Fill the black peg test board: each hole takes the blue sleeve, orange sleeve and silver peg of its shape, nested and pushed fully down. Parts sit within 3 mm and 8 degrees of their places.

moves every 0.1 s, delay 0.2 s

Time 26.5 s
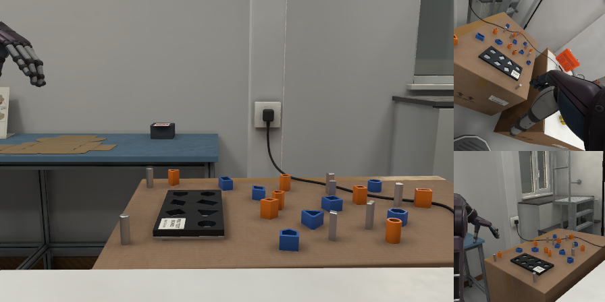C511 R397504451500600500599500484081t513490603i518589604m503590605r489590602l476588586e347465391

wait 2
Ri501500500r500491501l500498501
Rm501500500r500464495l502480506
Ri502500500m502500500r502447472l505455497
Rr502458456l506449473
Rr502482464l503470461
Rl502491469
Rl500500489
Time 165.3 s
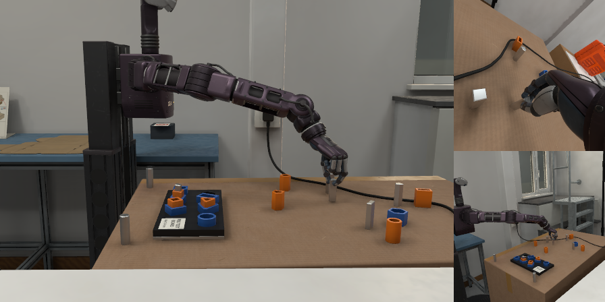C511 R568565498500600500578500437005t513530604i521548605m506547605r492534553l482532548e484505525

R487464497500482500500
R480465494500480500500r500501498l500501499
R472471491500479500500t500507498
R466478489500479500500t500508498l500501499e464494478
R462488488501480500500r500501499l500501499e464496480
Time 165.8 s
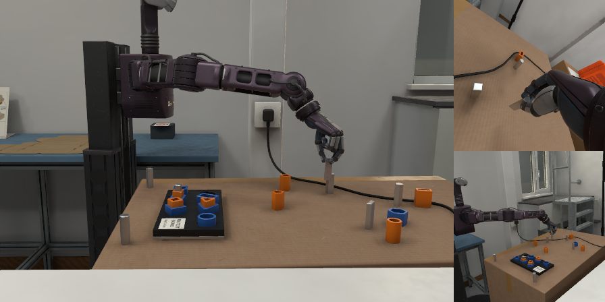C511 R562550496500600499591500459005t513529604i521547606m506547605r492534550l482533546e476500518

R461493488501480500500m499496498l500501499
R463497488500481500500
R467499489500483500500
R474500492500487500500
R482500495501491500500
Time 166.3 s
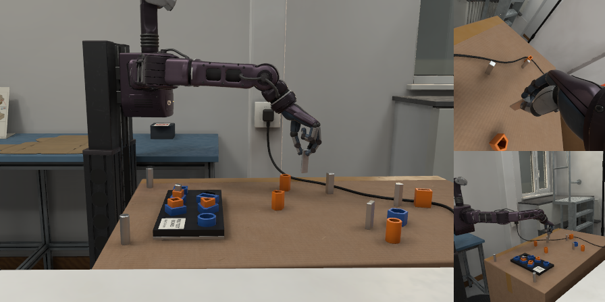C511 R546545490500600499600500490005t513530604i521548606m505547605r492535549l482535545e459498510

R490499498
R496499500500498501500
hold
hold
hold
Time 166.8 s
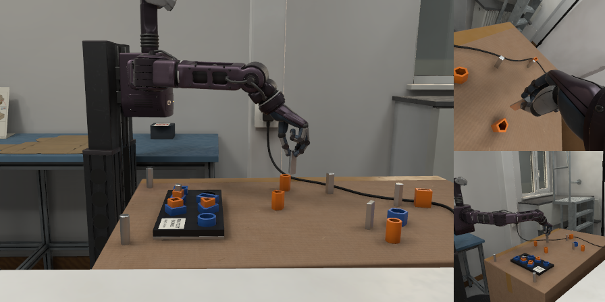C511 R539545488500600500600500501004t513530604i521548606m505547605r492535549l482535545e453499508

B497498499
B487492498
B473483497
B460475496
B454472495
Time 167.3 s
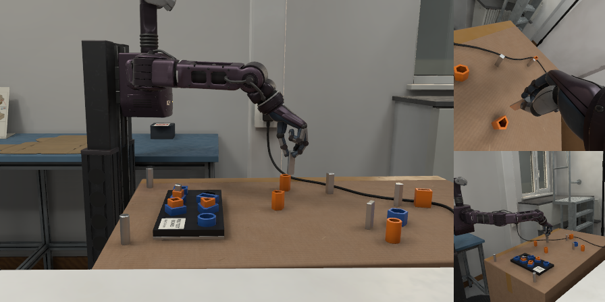C511 R537546486499600499600501501004t513530604i521548606m505547605r492535549l482535545e451499507

B454472495
B460475495
B471482497
B485491498
B493494500
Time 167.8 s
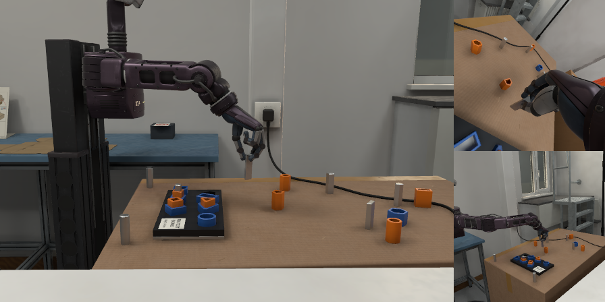C511 R510545473500600500600500499004t513530604i521548606m505547605r492535549l482535545e427499495

B492490500
B490487501
B493491500
hold
hold
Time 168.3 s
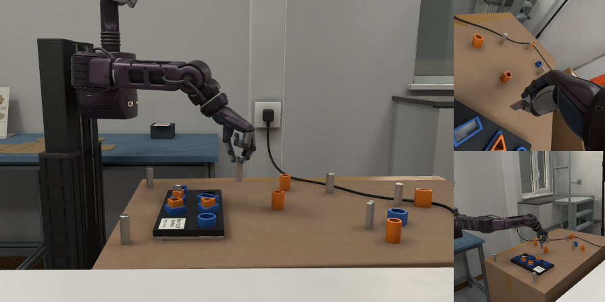C511 R505546469500600500600500499004t513530604i521548606m505547605r492535549l482535545e420499491

hold
hold
hold
hold
hold
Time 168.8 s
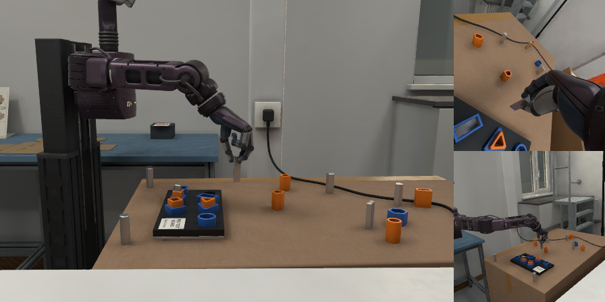C511 R505546469500600499600500499004t513530604i521548606m505547605r492535549l482535545e419499490

R500499502
hold
hold
R494499500500497500500
R489499498500493500500
R481499495500489500500
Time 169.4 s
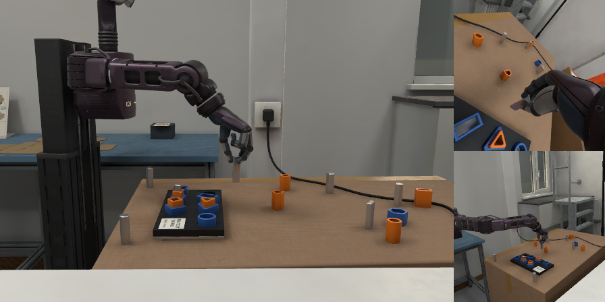C511 R504546468500600500600500499004t513530604i521548606m505547605r492535549l482535545e419499490

R477499493500486500500
R472500492500484500500
R472502492500482500500
R477508493500483500500
R485514496500486500500
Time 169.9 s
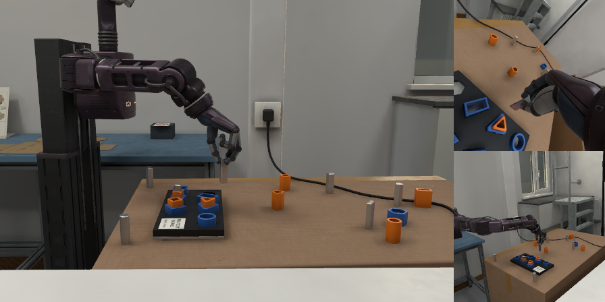C511 R496546466500600500599500517004t513530604i521548606m505547605r492535549l482535545e414500489

R492516499500491500500
R497514501500495500500
R499508501
hold
hold
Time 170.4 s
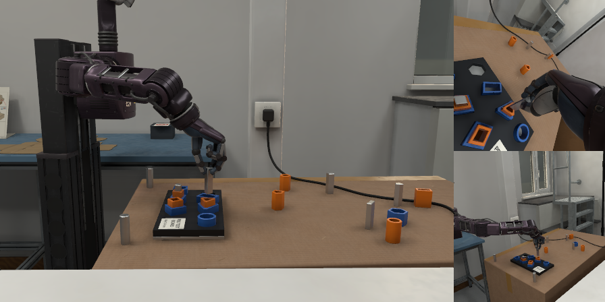C511 R489551463500600500593500536004t513530604i521548606m505547605r492535549l482535545e413502489

R499500502
hold
hold
R498500501501499499500
R497502500501499497500
R497504500
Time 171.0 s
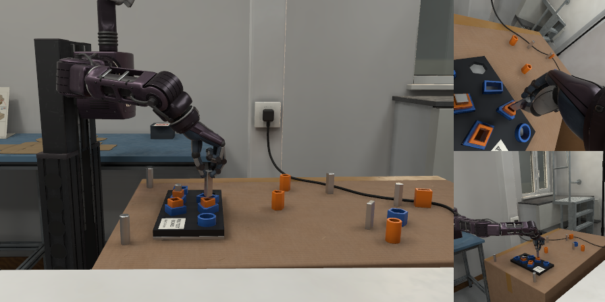C511 R489552463500600500593500536004t513530604i521548606m505547605r492535549l482535545e413502489

R498505501
R499506502
R500507502
R500510501
R500514501
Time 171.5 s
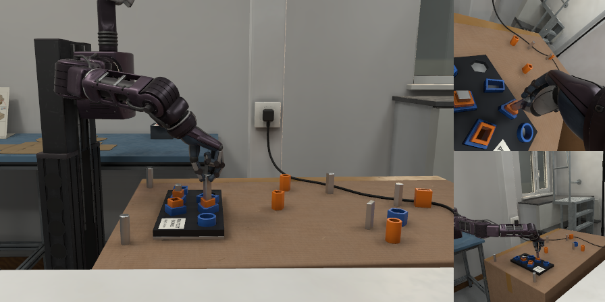C511 R489555463503600501593497537004t513530604i521548606m505547605r492535549l482535545e412503489

R499517501
R500517501
R499516501
R500514502
hold
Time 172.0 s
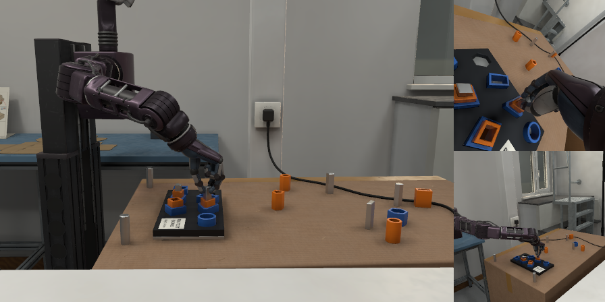C511 R489562463503600501593497537004t513530604i521548606m505547605r492535549l482535545e413505489

R500503502
R499501501
hold
hold
Rt500504499i499498499m500498499
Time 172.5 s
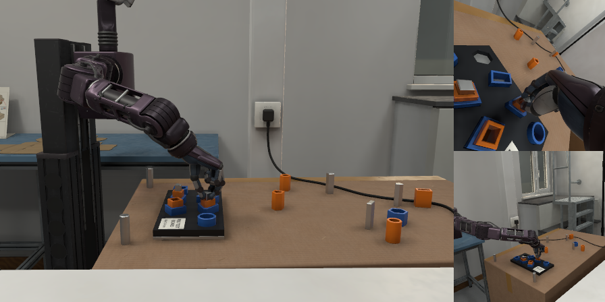C511 R489565463503600501593497537004t513530604i521547605m505547605r492535549l482535545e414506489

Rt501500500i500499500m500499500
Rt500498500i500502500m500502500
Rt500496500i500505500m500505500
Rt500490500i500512500m500512500r500500501l500500501
Rt500484500i502521500m500519500l501498502
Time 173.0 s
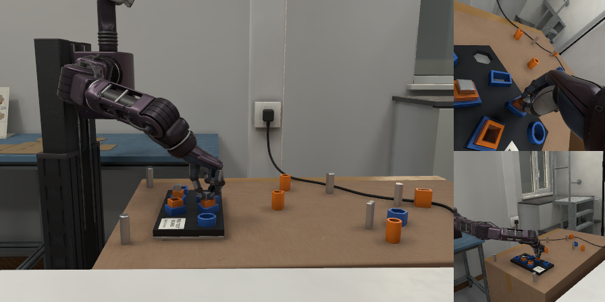C511 R489565463503600501593497537007t513528605i521548605m505548605r492535549l482535545e414506489

R500501501t500488500i499522499m500521499r500500502l500499503
Ri499511499m501513499l500500502
Ri499500500m501501500r500500502l500500502
Ri500496501m500496501
R499493501m500496501r500500502
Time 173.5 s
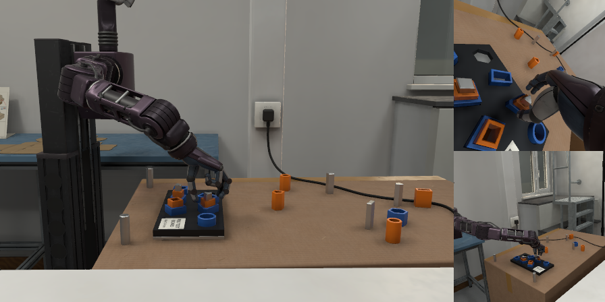C511 R489565463503600501593497537045t513513605i520570604m505571604r492535551l482534548e414507489

R499484501500501500500l500500501
R507477505500504500500m500499500r500500502
R521475511500509501500
R534481516500513501500r500499501e516493503
R540490519500514501500r500499501e524495505
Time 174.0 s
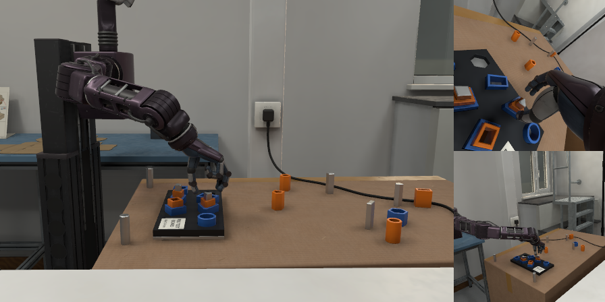C511 R491559464503600501595497532041t513513605i520566605m505566605r492535554l482533549e414504489

R537496517500512501500e524497507
R528499513499509501500e521498506
R518499508499506500500
hold
hold
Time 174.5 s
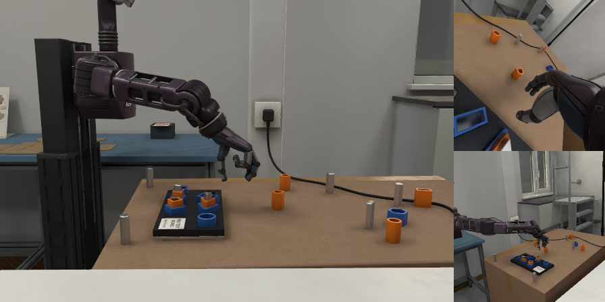C511 R506556470501600500599499516041t513513605i520566605m505566605r492534555l482533549e422503491

R499500501500500500500
hold
hold
R499499502 B501501501
B508505506
B520514516
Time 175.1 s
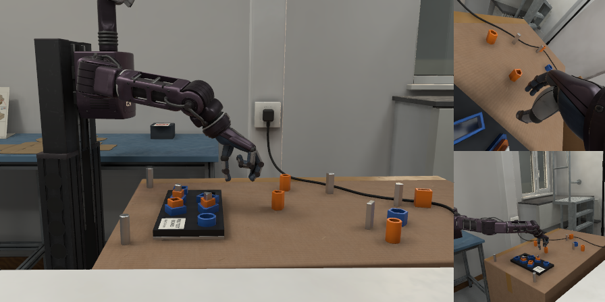C511 R507556471501600500599499514041t513513605i520566605m505566605r492534555l482533549e424503492

B532524527
B540531534
B542532535
B537527530
B527519521
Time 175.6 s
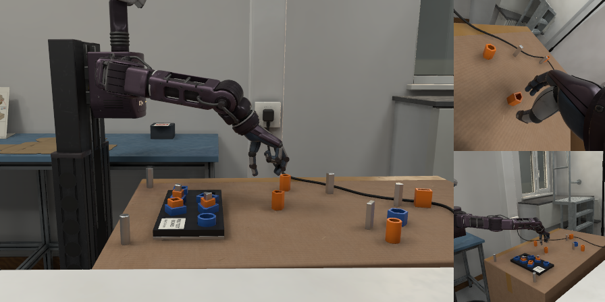C511 R528556486501600500598499521041t513513605i520566605m505566605r492534555l482533549e444503501

B513509510
B511504508
R496498499 B519505513
B527507518
B524507516
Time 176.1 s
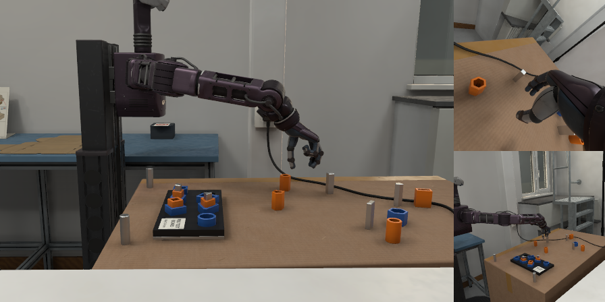C511 R550556504502600500596498528041t513513605i520566605m505566605r492534555l482533549e468503514

hold
hold
hold
hold
hold
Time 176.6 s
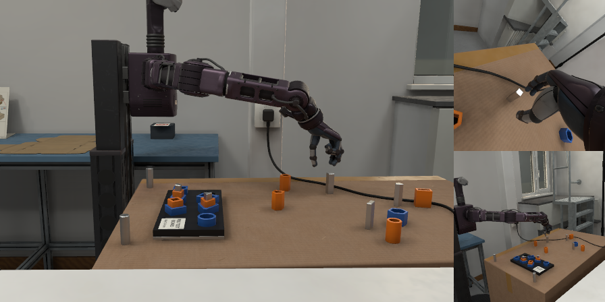C511 R564557512500600500595500532041t513513605i520566605m505566605r492534555l482533549e477503517

hold
hold
hold
R505499506500502500500
R514500511500505500500
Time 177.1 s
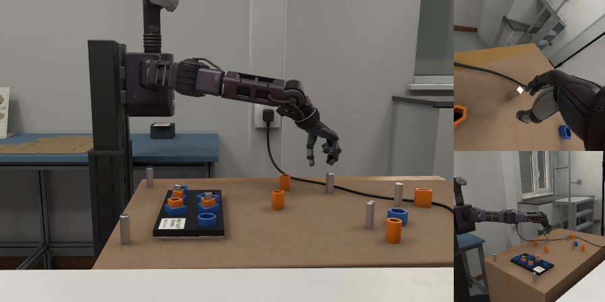C511 R563556512501600500595499532041t513513605i520566605m505566605r492534555l482533549e477503517

R522503516500508501500
R523507517500509501500
R516511513499508500500
R507513507499505500500
R500509502
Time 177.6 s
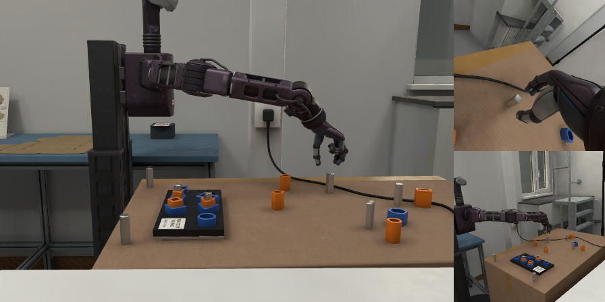C511 R569558516500600501597500523041t513513605i520566605m505566605r492534555l482533549e483503521

hold
hold
R499499501
hold
R499503501t500505500i500495500m500495500
R499508501
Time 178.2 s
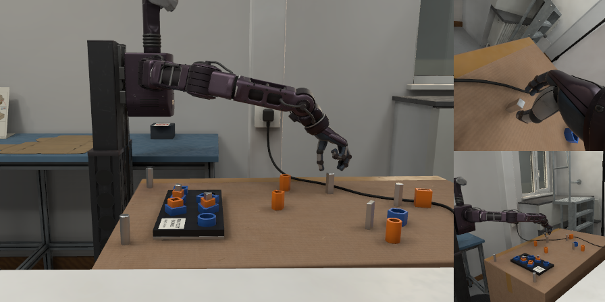C511 R571561517500600500598500519041t513513605i520566605m505566605r492534555l482533549e485504522

R499512501t500505500i500495500m500495500
R499512501t500505500i500495500m500495500
R499509501t500505500i500495500m500495500
Rt500505500i500495500m500495500
Rt500505500i500495500m500495500
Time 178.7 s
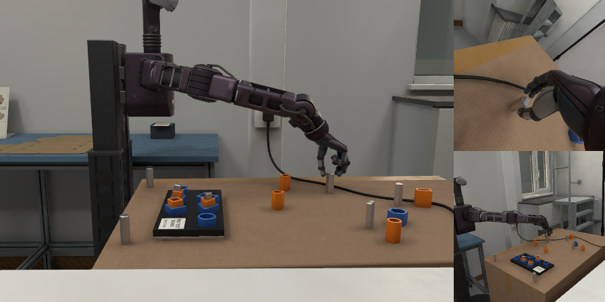C511 R571566517500600500598500519027t513519605i520559605m505559605r492534555l482533549e485506523

Rt500505500i500495500m500495500
Rt500505500i500495500m500495500
Rt500505500i500494500m500495500
Rt500501500i500494500m500499500
Rt500506498i499498499m500498499
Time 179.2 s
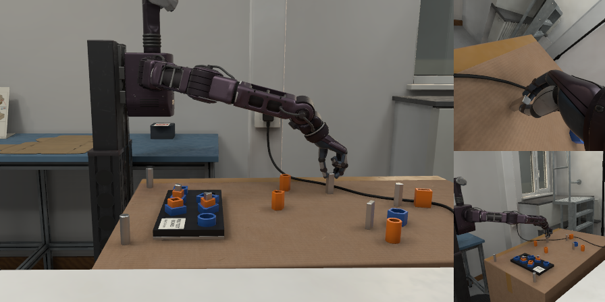C511 R571566517500600500598500519014t513525605i520552606m505552606r492534555l482533549e485507523

R499499501t501511496i499497498m500496498r500500498l501500499
R499491501500499500500t501512496l501500498
R498480502500497500500t501510497r500500497
R494467502500493499500t501508498l500500498
R488460502500488499500r500500498l500500498
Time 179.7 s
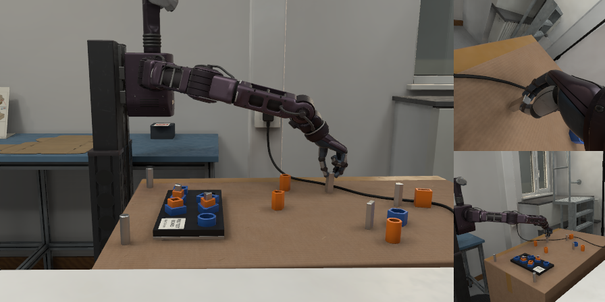C511 R571564517500600500598500521012t513527604i521551605m506551606r492534553l482533548e485506523

R477459503500485500500i499496499r500500498
R467463504500484500500r500500498l500500498
R460474505500485501500r500500498
R460484504500486500500
R468493504501489501500
